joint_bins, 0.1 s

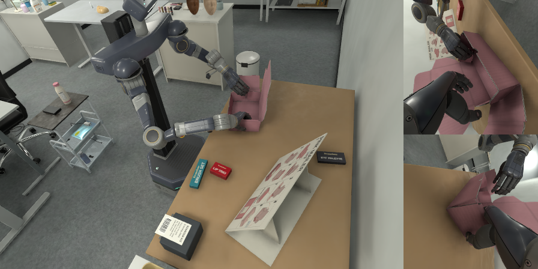R joints 34 64 -75 69 102 -61 -100, 581 -45 807, 46 28 -84, -37 92 10, 24, tips 15 41 122, 21 82 125, 4 79 125, -13 78 121, -28 84 110. L joints 51 47 -76 125 22 -82 -27, 491 160 886, 59 43 -68, -51 85 10, 58, tips 15 -10 125, 21 -84 125, 4 -82 126, -13 -83 122, -29 -85 110. Torso joints 467. Base. Camera 906 -851 1694, -41 55 -72, 87 48 -13

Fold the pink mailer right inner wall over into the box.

128 128 128 128 128 128 128 26 128 128 128 128 128 128 128 128 128 128 128 128 128 128 128 135 131 139 129 152 126 121 165 128 128 128 128 128 128 128 128 128 128 128 128 128 126 127 128 128 128 128
